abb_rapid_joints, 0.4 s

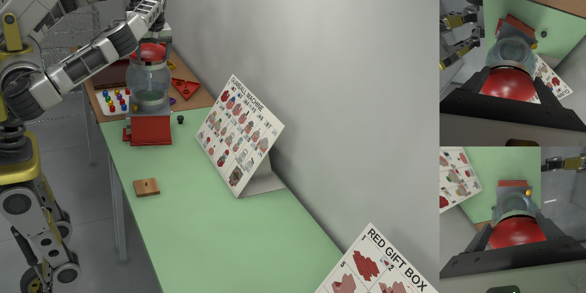R joints 114 -8 -101 52 -57 85 148, 486 109 367, 0 19 -98, -100 1 1, 93. L joints 108 52 -90 83 -63 93 -55, 486 242 367, 0 -36 -93, 100 1 0, 93. Torso joints 471. Base. Camera 77 -1436 1024, 34 77 -54, 93 -38 5
T_ROB_R: MoveAbsJ [114.1,-7.6,-101.0,51.6,-56.7,85.1,148.3], vmax, fine, tool0;
T_ROB_R: g_MoveTo 93.5;
T_ROB_L: MoveAbsJ [107.7,52.4,-90.5,82.9,-63.0,93.0,-55.2], vmax, fine, tool0;
T_ROB_L: g_MoveTo 93.4;
Set_torso [471.5];
Set_base [0.0,0.0,0.0];

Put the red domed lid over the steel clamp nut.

T_ROB_R: MoveAbsJ [113.7,-7.7,-100.8,51.9,-56.6,83.8,148.4], vmax, fine, tool0;
T_ROB_R: g_MoveTo 91.7;
T_ROB_L: MoveAbsJ [107.2,52.3,-90.3,83.4,-62.5,92.1,-55.1], vmax, fine, tool0;
T_ROB_L: g_MoveTo 91.6;
